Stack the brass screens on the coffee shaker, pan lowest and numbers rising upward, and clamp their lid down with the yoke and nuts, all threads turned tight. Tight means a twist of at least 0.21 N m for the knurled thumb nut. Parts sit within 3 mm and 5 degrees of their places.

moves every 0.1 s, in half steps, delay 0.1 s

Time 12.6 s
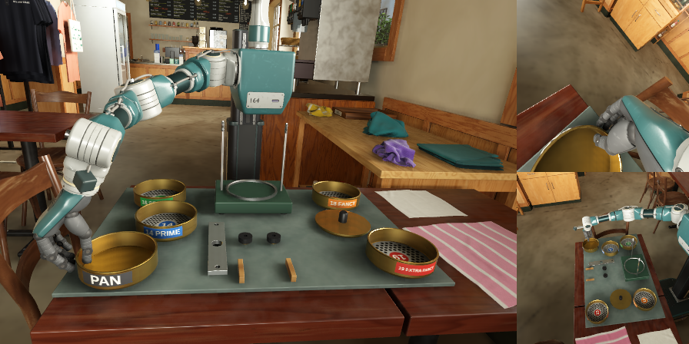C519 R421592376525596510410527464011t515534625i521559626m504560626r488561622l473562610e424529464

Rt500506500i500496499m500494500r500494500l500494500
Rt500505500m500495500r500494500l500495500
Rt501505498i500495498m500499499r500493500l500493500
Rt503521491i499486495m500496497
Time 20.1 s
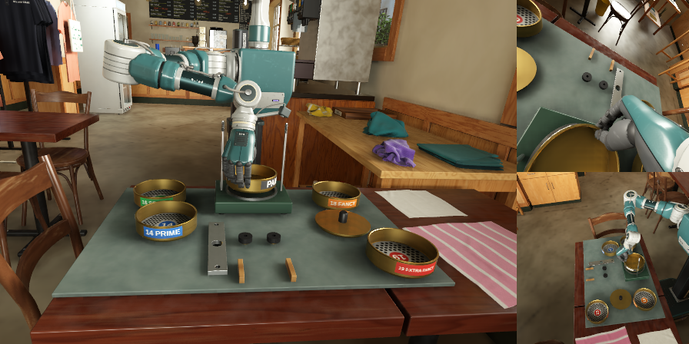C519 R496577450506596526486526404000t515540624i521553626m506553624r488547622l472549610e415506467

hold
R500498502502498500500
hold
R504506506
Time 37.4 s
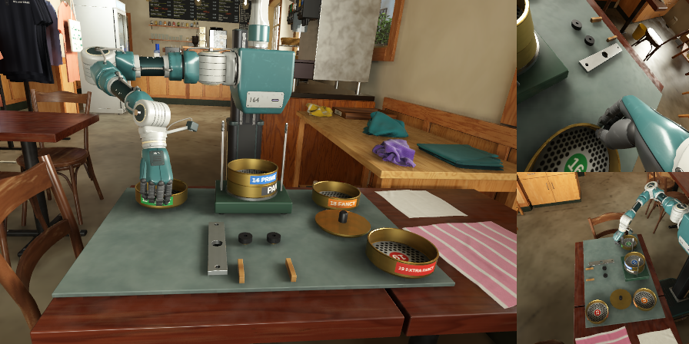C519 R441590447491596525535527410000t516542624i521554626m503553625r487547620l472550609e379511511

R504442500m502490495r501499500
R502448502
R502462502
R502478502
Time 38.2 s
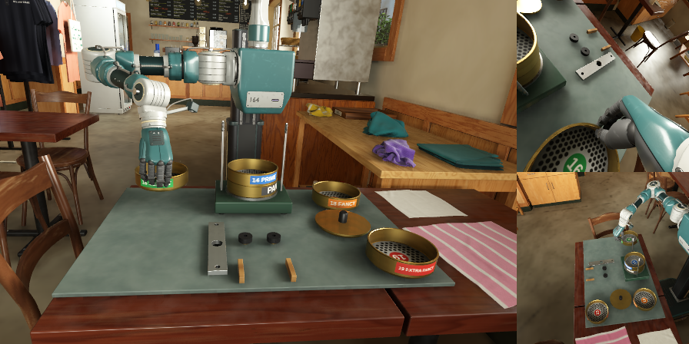C519 R441578447491596525535527410000t516542624i522554626m504553625r488547621l472550609e378510514

R512448502
R520420503
R524404503
R526392503
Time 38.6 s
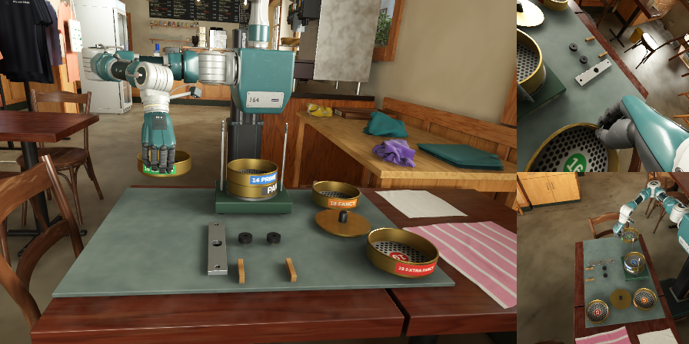C519 R444566447491597524535526410000t516542624i522554626m504553625r488547621l472550609e378510513

R526390505
R526390505
R528390503
R530392503
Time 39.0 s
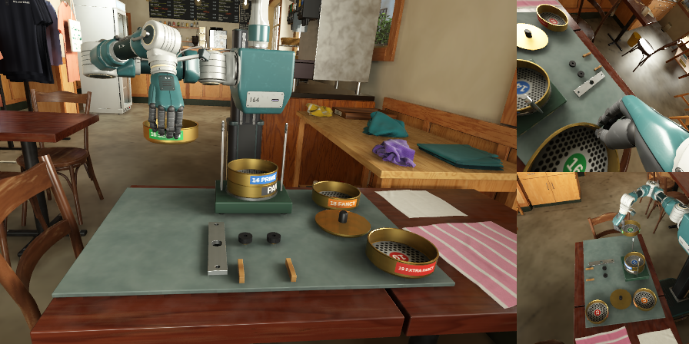C519 R449543448491597524535526410000t516542624i522554626m504553625r488547621l472550609e380508508

R538398505
R560420508e533462443
R586444508e544458433
R602470509e552462429
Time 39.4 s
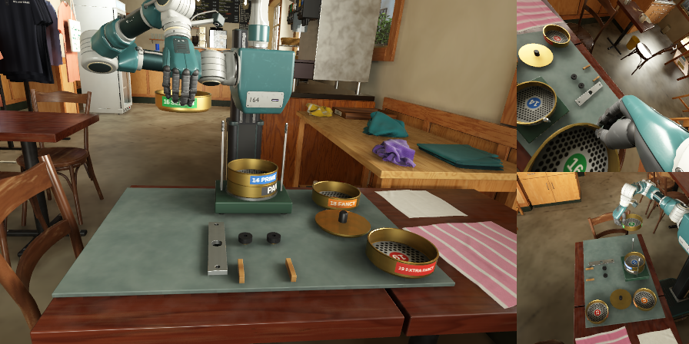C519 R459524449491597525535526410000t516542624i522554626m504553625r488547621l472550609e386502497

R610490511e558464431
R610498511
R610500511500500500500
R610502513
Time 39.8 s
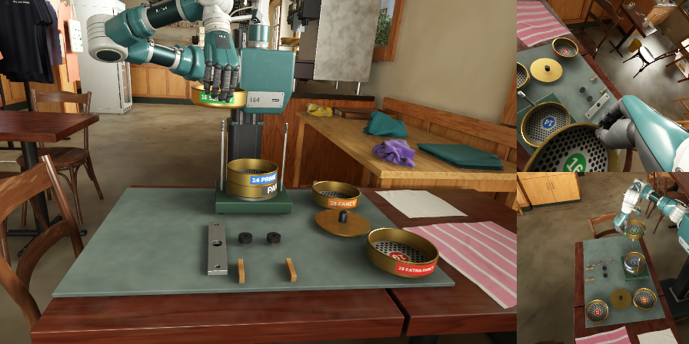C519 R483522450491596525535527410000t516542624i522554626m504553625r488547621l472550609e399493481

R606510513
R584540508e559496459
R556574507e535518473
R526596505e510536484
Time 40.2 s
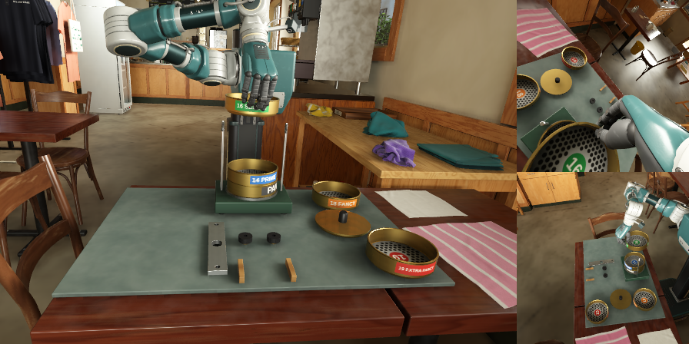C519 R504531452491596525535527410000t516542624i522554626m504553625r488547621l472550609e417490468

R506604504t504538477i497474487r500499500e498546492
R498604502e492550496
R500596504e492542498
R502574504
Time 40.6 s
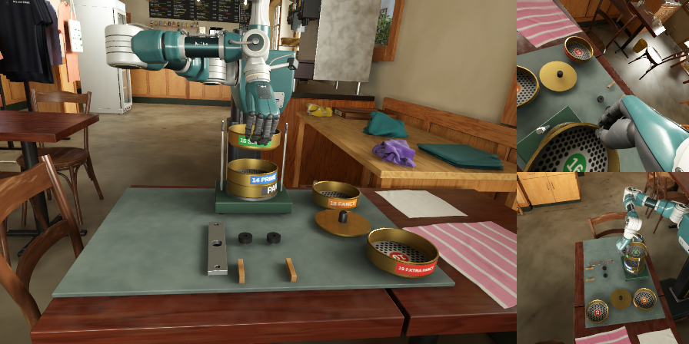C519 R505550452491596525535527410000t516542624i522554626m504553625r488547621l472550609e417498466

R502550504
R500524502
hold
hold
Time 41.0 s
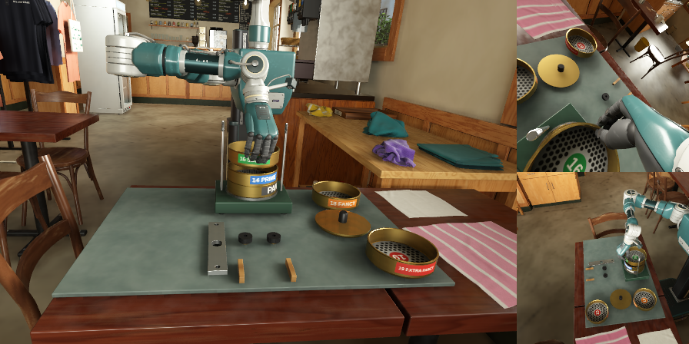C519 R505560452491596525535526410000t516542624i522554626m504553625r488547621l472550609e417503466

hold
R500506500
R500514498500500498500
R500518498
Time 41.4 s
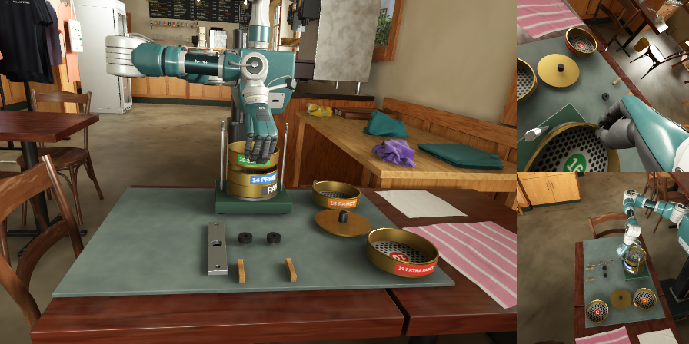C519 R505561452492596525535526410000t516542624i522554626m504553625r488547621l472550609e417503466

R502516500
R502510504
R502506504t503530485i498480491m500492496
R502502504t501511496i499493497m500497498r500499500
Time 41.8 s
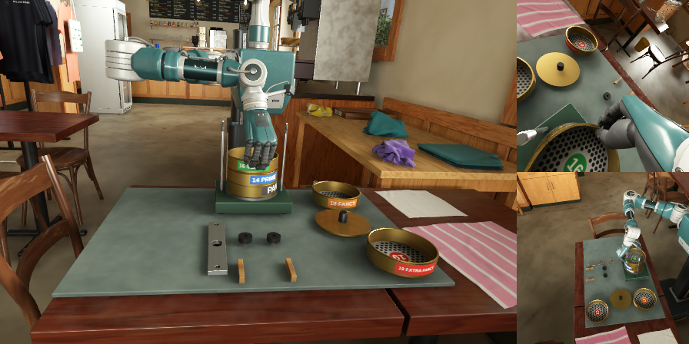C519 R505564452493597525536526410000t515542624i521554626m504553625r488547621l472550609e416506466

Rt500499500i500501500m500501500r500501500l500501500
R502498502i501501500r500502500l500502500
Rt500499500i501502500m500502500r500503500l500503500
Rt500499500i500502500m500503500r500503500l500503500
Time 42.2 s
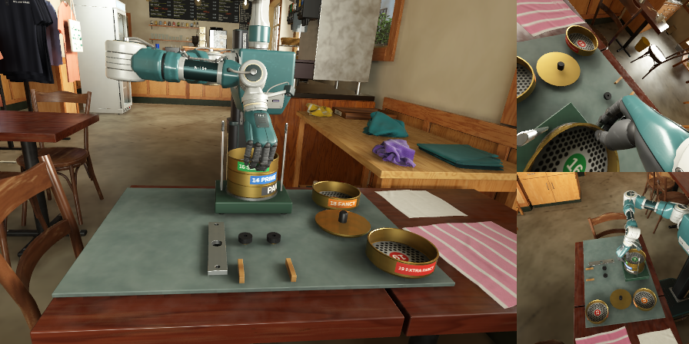C519 R505565452492597525536526410001t515539625i521556626m504554625r488548621l472551609e416506466

Rt500495499i500505499m500506500r500507500l500505500
Rt500488499i500509499m500511500r500513500l500511500
Ri500508499m500509500r500511500
Rt500493500m500505500r500509500
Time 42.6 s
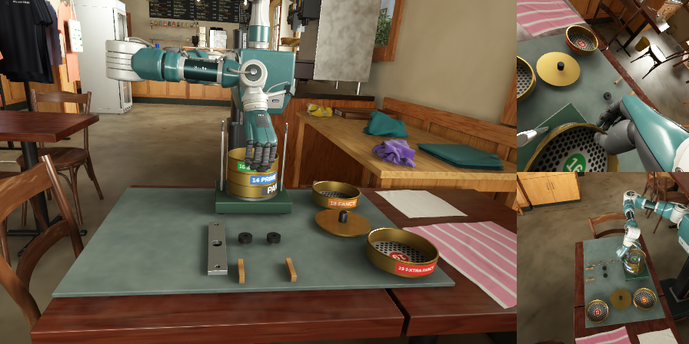C519 R505564452492596525536526410015t515532624i522562625m504562625r488558621l472559609e416506466

Rr500506500l500507500
hold
hold
hold
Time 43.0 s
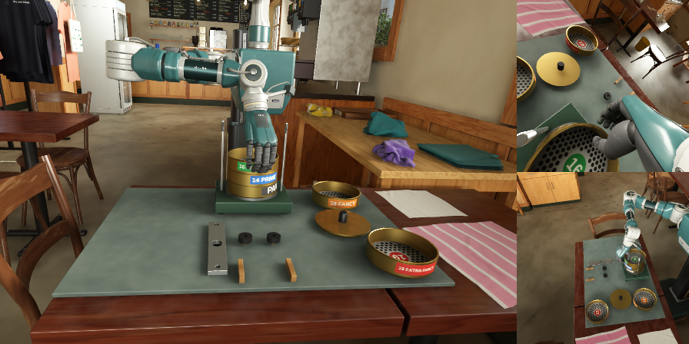C519 R505564452492596525536526410023t515528624i521565625m504565625r488566621l472568609e416506466

hold
Re496486502
Re500466502
Re506454502
Re506448504
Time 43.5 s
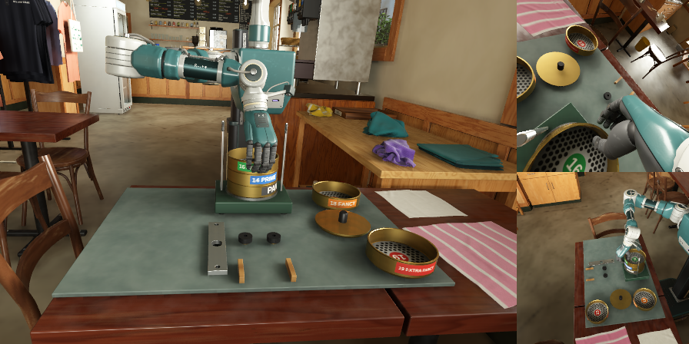C519 R505564452492596525536526410023t515528624i521565625m504565625r488566621l472568609e417502466

Re506444506
R500498502e512448506
Re512446508
Re512460506
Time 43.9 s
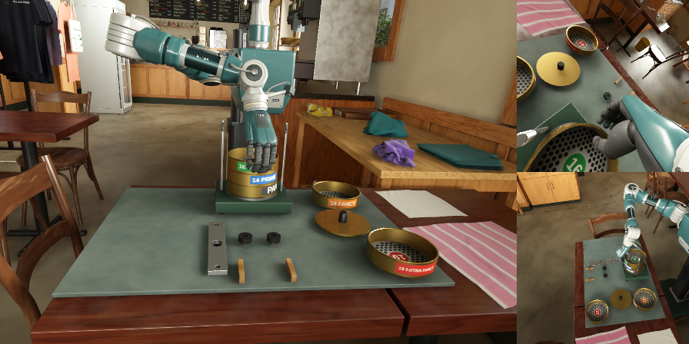C519 R505565452492596525536526410023t515528624i521565625m504565625r488566621l472568609e420487467

R500498502
hold
hold
hold
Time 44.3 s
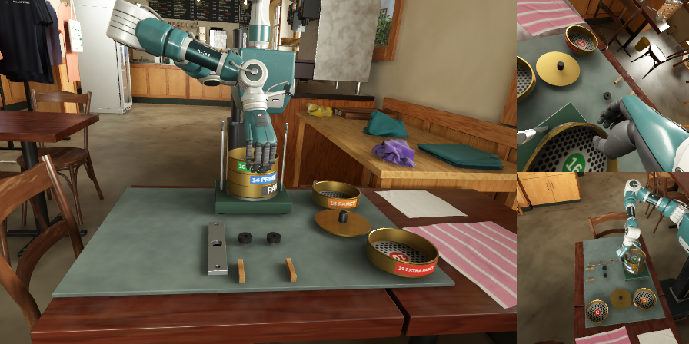C519 R505565452492596525536526410023t515528624i521565625m504565625r488566621l472568609e420485468

R502496502
R502478502
R502458502
R506444504
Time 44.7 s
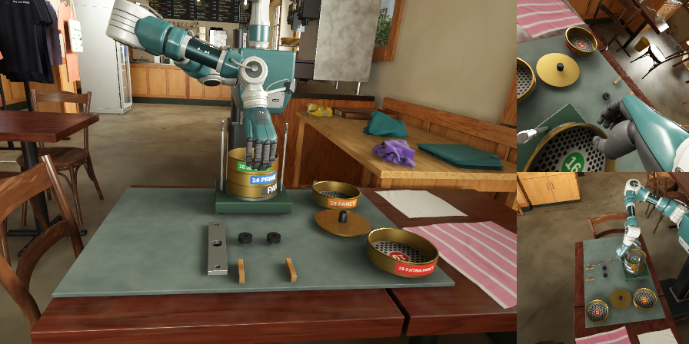C519 R505561452492596525536526410023t515528624i521566625m504565625r488566621l472568609e420485468

R516442504500498500500t500499500i500501500m500501500r500501500l500501500e506472508
R544462511500492500500e536472493
R574484518500486502500e565480476
R594500520498482502500e587486468
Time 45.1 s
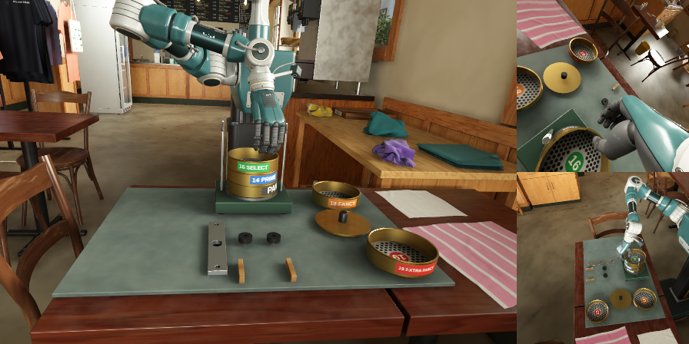C519 R511552453491596525539526412024t515527624i521566625m504566625r488567621l472569609e422479469

R601508523498480500500e595492470
R603514525500478500500e597500472
R601520525500478500500e599510477
R599528523498480500500e599516481
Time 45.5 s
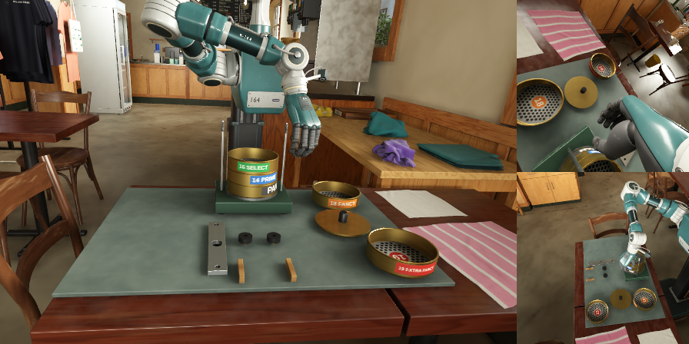C519 R535555458486596523554527420025t515527624i521566625m504566625r488567621l472569609e449477461

R595536522498482500500e596526484
R593542522500482500500e594530490
R591550522500482500500e592536494
R587554522498482500500e590542498
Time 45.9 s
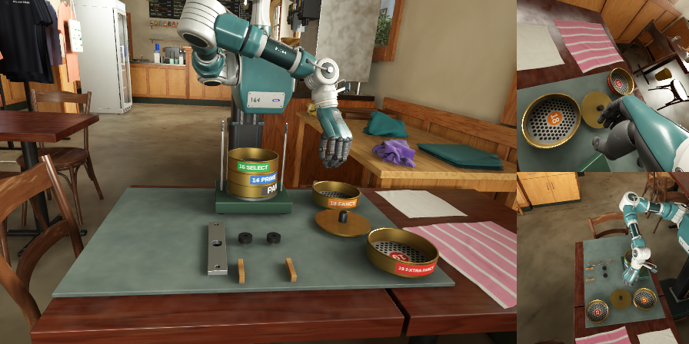C519 R555564463482596520564527428025t515527624i521566625m504566625r488567621l472569609e470483459

R586556520498482500500e584548502
R582556518498482500500e580548508
R576552518498484500500
R558540515498488500500e550550507
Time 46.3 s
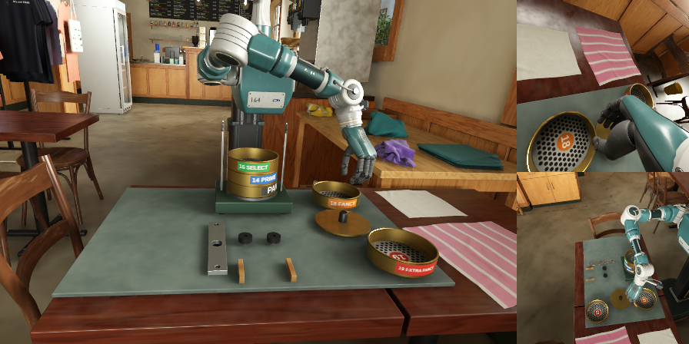C519 R571575466479596518572527436025t515527624i521566625m504566625r488567621l472569609e484491460

R538526511500492498500e530548503
R518512504e512530500
R504504502e500514498
hold
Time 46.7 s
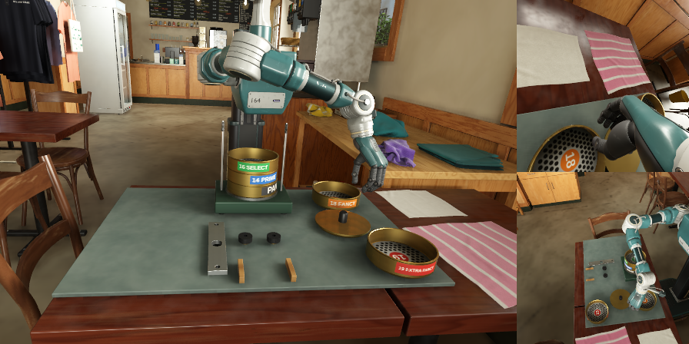C519 R578579468479596517575527440025t515527624i521566625m504566625r488567621l472569609e492499461

hold
R500500502
hold
R500508504e498514498
R500526510e498538496
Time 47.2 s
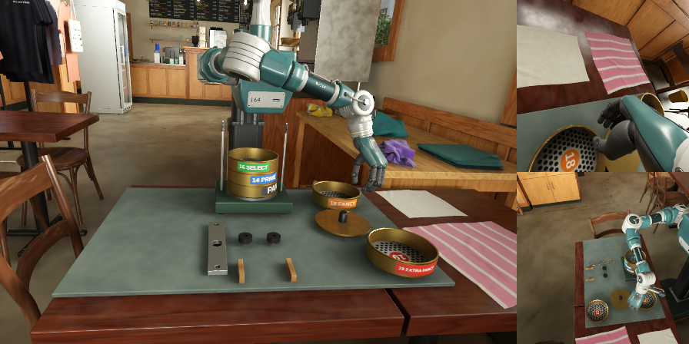C519 R578580468479596517575527440025t515527624i521566625m504566625r488567621l472569609e491501460

R500540512e500556496
R500542508
R500538504t500504500i500496500m500496500r500495500l500495500
R500534504e496562500
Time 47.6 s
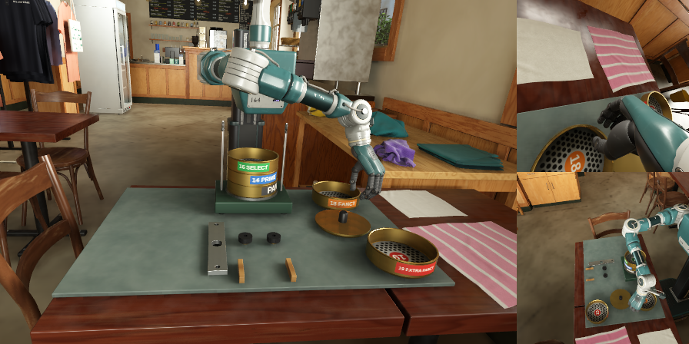C519 R578587469479596517575527440025t515527624i521566625m504566625r488567621l472569609e491508460

R500526504t500504500i500495500m500496500l500495500e492564500
Rt500503500i500495500m500495500r500495500l501495500e492532500
Rt500503500i500495500r500495500l501495500
Rt500503500i500495500m500495500r500495500l500495500
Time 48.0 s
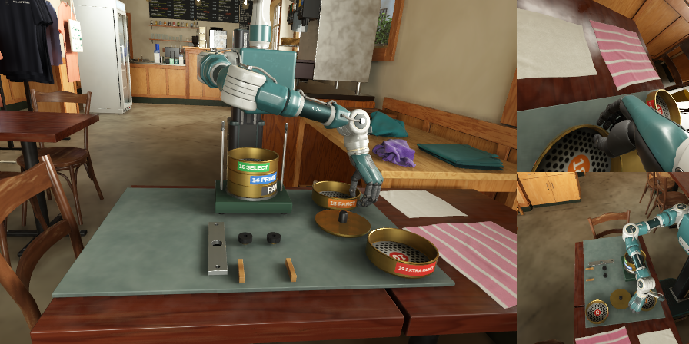C519 R578592469479596517575527439015t515531624i521561625m504561625r488562622l472563609e490518460

Rt500503500i500495500m500495500r500495500l500495500
R500500502t500503500i500495500m500495500r500495500l500495500
Rt500504500i499495500m500495500r500495500l500495500
Ri499500500m500501500r500496500l500496500
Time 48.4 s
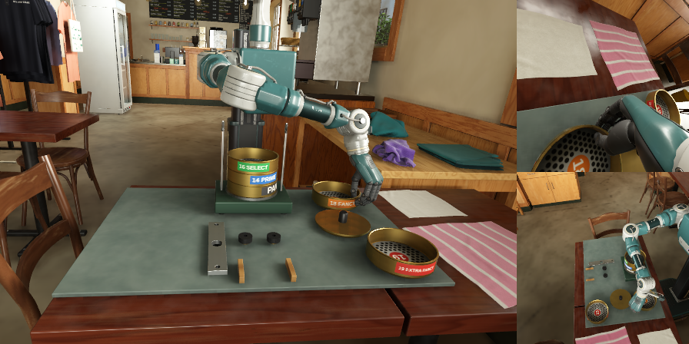C519 R578592469479596517575527439005t516535624i522555626m504555625r488554622l472556609e490518460

Rt499504501
Rt500501499i500498499m500499499r500497500l500498500
Rt502517494i500488496m500493498r500496500l500496500
Rt504530485i499480492m501489496
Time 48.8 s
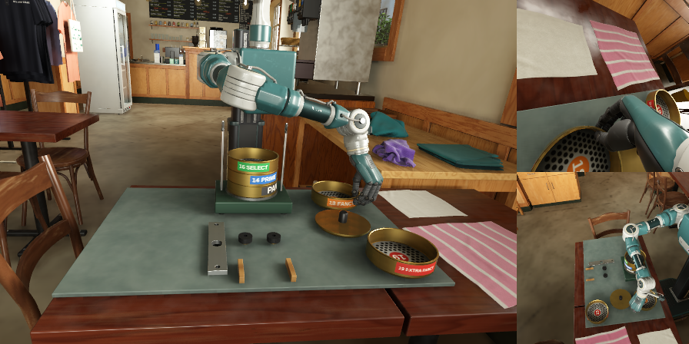C519 R578592469479596517575527439002t515538624i521554625m504555625r488550622l472552609e490518460

Rt505537478i498478489m501488494
Rr501494497
Rt506537478i499478489m500489494r501494497
Rt505536479
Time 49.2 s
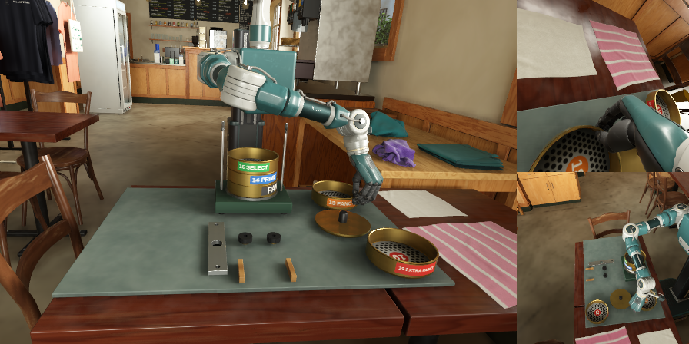C519 R578592469479596517575526439000t515540623i521552625m505553625r488548622l472549609e490518460

R500494502
R500480502
R500464502
R500450502
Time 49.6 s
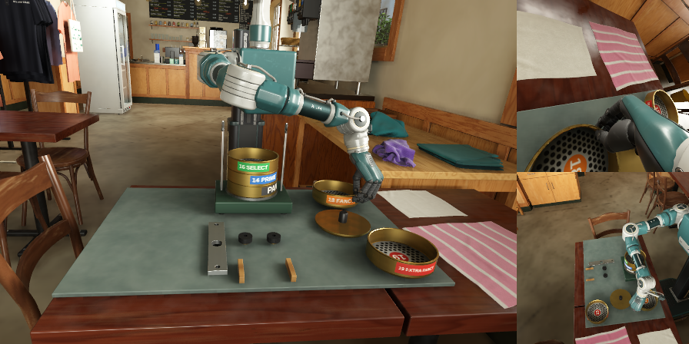C519 R578590469480596516575526439000t516540623i521552626m504552624r488546621l472549609e490517460

R500444502500500502500
R500452502
R502464502i498476488r500498499
hold
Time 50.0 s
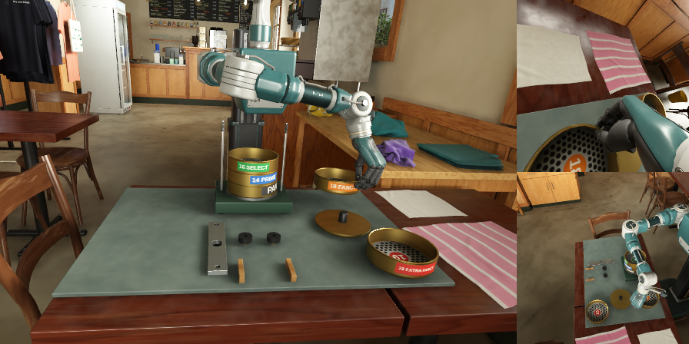C519 R578580469479596516575526439000t516540623i521552626m504551624r488546621l472549609e489512459

R500492502
hold
R500498502
hold
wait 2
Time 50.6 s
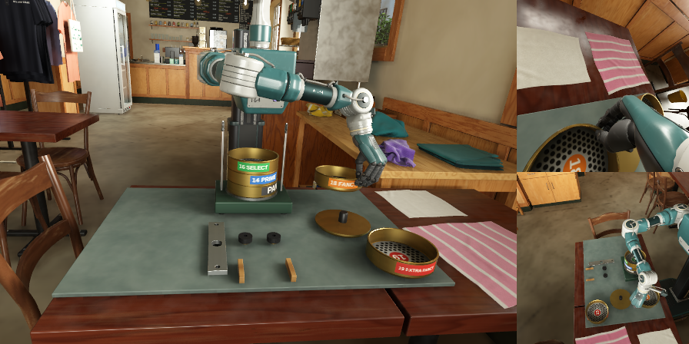C519 R578578469479596516575526439000t516540623i520552626m504551624r487545621l472549609e489511459

R498500502
hold
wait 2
R496476502
R490450500
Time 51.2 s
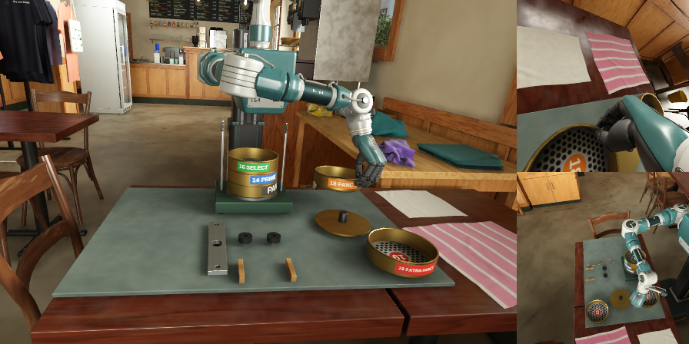C519 R578578469479596516575526439000t516540623i520552626m504551624r488545620l472549609e489511459

R484424498e482454496
R480410499t503536479i498475487r501499500e476446495
R478398497502500502500e476446497
R478396497e476450499
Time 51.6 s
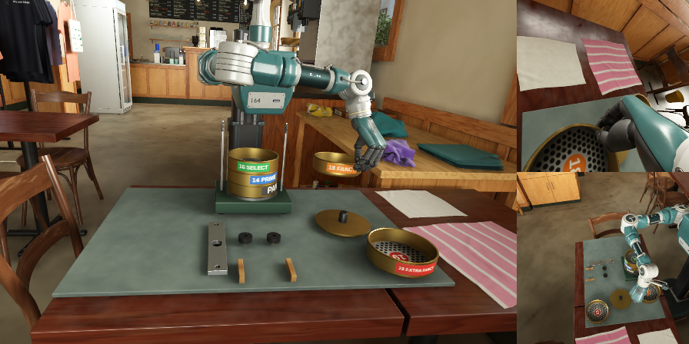C519 R575564469479597516575526439000t516540623i520552626m504551624r488545621l472549609e485502458

R476396497e474450501
R476396499e476450503
R476396497e476452505
R474400497502500500500e474454507
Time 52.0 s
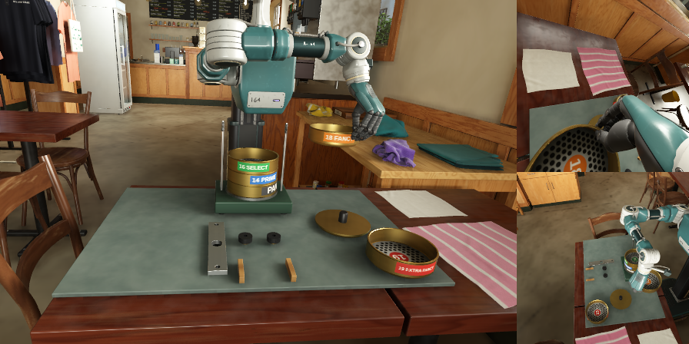C519 R569539468479596516575526440000t516540624i522552626m504551624r488546621l472549609e478488458

R454412493
R432432488502500502500
R412462484
R402486483504500500500
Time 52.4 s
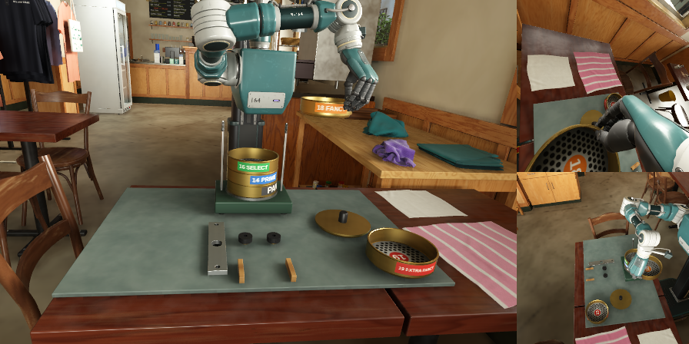C519 R557523465480597517575526440000t516540624i522552626m504551624r488546621l472549609e464483458

R398498481
R398498481e398514503
R398498483502500502500e398512511
R400500485e400518517
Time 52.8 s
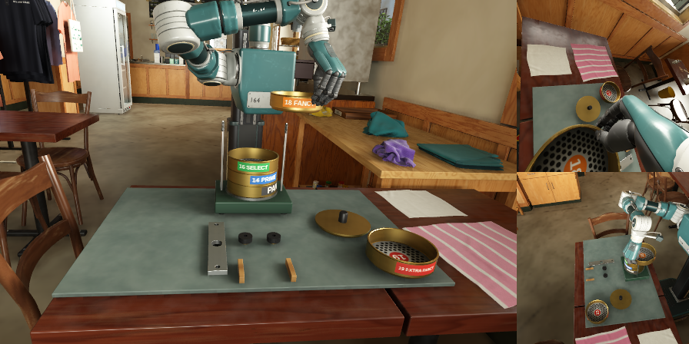C519 R537522461481596518575526440000t516540624i522552626m504551624r488546621l472549609e447486458

R404514484e403528522
R414530484502500502500e409534524
R444560491
R476586497502500502500
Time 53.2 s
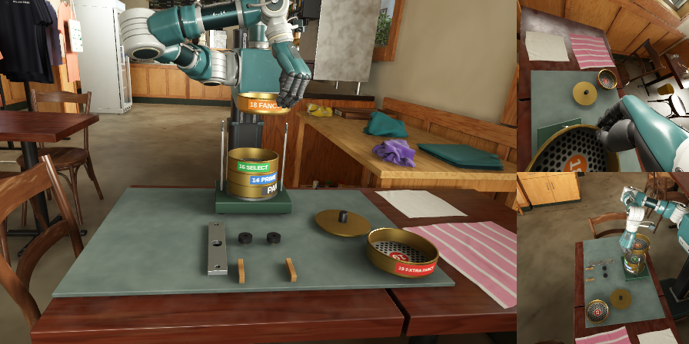C519 R516526457481596518575526440000t516540624i522552626m504551624r488546621l472549609e426491463

R496598502
R500592502
R500570504
R500546502
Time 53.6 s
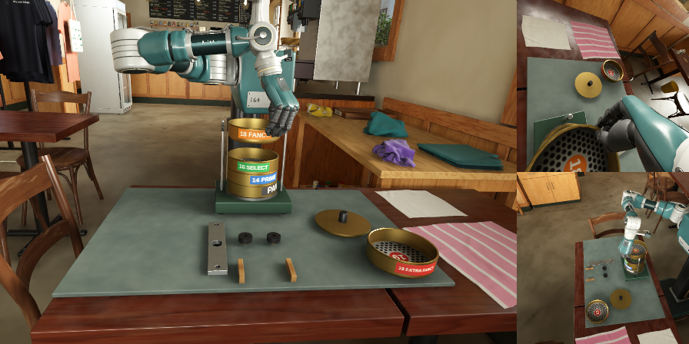C519 R513547456480596519575527440000t515540624i522552626m504551624r488546621l472549609e421503463

R502522502
Rt503536480i497475486
hold
hold
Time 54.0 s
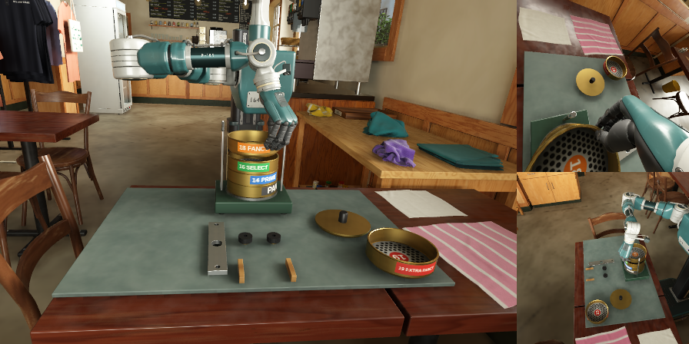C519 R513552456480596519575527440000t515540624i521551625m504551624r488546621l472549609e421505463

hold
hold
R502496502
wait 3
R504504504
R506512506498498502500e502502498
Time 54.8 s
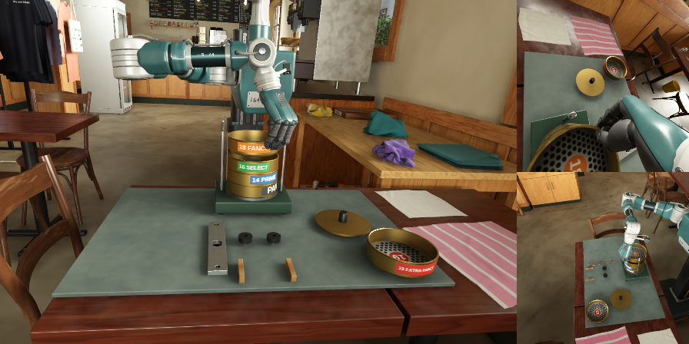C519 R513552456480596518575527440000t515540624i521551625m504551624r488546621l472549609e421504463

R504518506e500498500
R502516504500500502500e498502500
R502510504
R504506504t502528486i498481490m501493496r500499499
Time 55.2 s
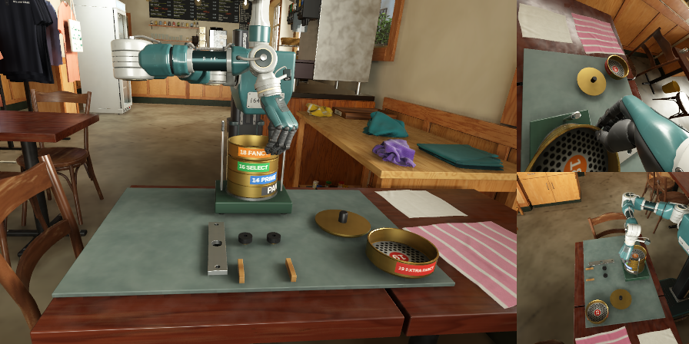C519 R513555457480596518575527440000t515540624i521551625m504551624r488546621l472549609e422505463

R502504504500500500500t500510497i499493498m500497499r500499500
R502500502t500499500i500501500m500501500r500501500
Rt500499500i500501500r500501500l500502500
Rt500499500i500502500m500502500r500502500l500503500
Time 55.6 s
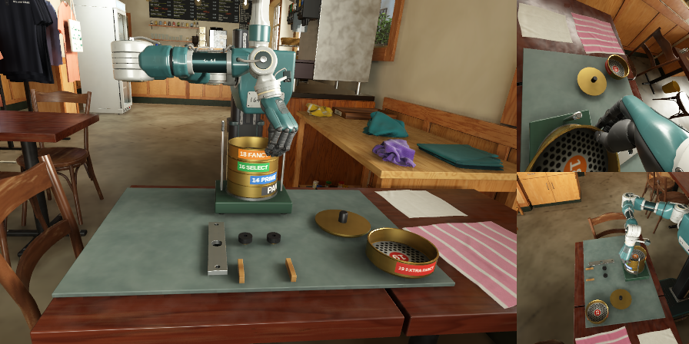C519 R514556457480596518575527440001t515537624i521553626m504552625r488547621l472549609e422506463

Rt500499500i500502500m500503500r500503500l500504500
Rt500495499i500507499m500507500r500508500l499506500
Rt500489499i500513500m500511500r500515500l500516500
Rt500491500i500510500m500510501l500514500
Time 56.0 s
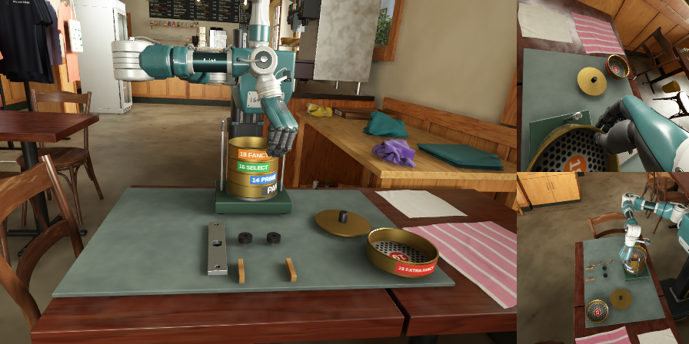C519 R514556457480596518575527440008t515534624i521557625m504557624r488552621l472555609e422505463

Rt500496501r500509500l501508500
Rr500506500l501504500
hold
hold
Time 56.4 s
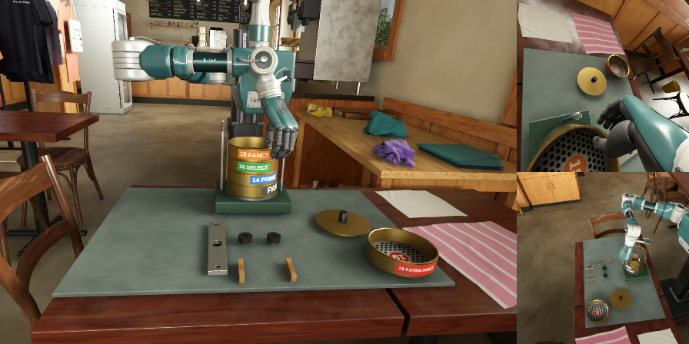C519 R514556457480596518575527440023t515528625i521565626m503565625r488564621l472567609e422505463

hold
R500488502
R500478504
R502474504
R502480502
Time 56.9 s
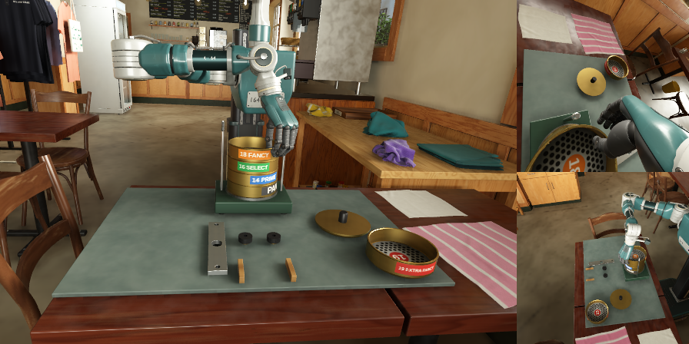C519 R513553457480596518575527440022t515528625i521565626m503565625r488566621l473568609e422504463

R502488502
hold
R502498502
hold
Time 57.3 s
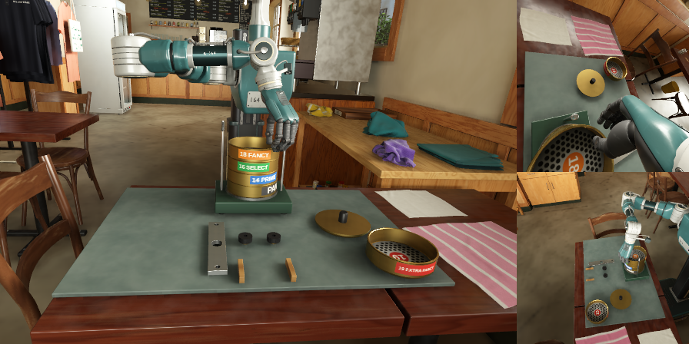C519 R514551457480596518575527440022t515528625i521565626m503565625r488566621l473568609e422503463

R502498502
R502490504e500490500
R502474502e500474500
R502460502e498460502
R500458502e498460502
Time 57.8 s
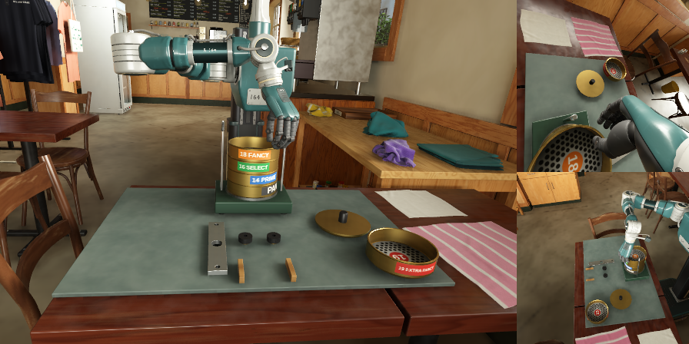C519 R514547457480596518575527440022t515528625i521565626m503565625r488566621l473568609e422498463

R500462504e498464502
R502478502e500478500
R502494502
hold
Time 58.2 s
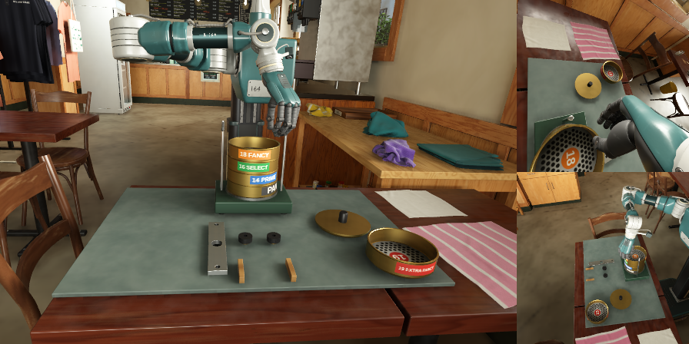C519 R514541457480596518575527440022t515528625i521565626m503565625r488566621l473568609e422493463

hold
hold
hold
B502504500
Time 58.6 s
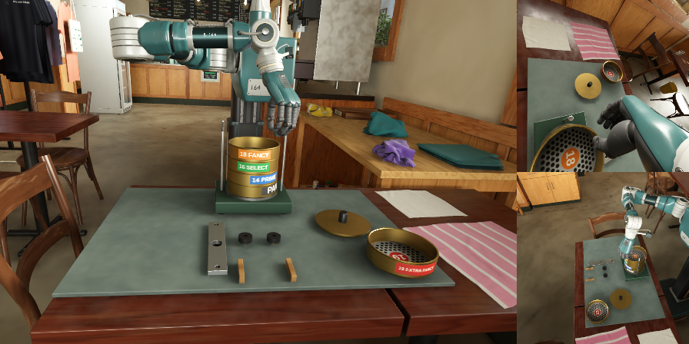C519 R514541457480596518575527440022t515528625i521565626m503565625r488566621l473568609e422493463

B507515500
B514529501
B520541501
B524549501
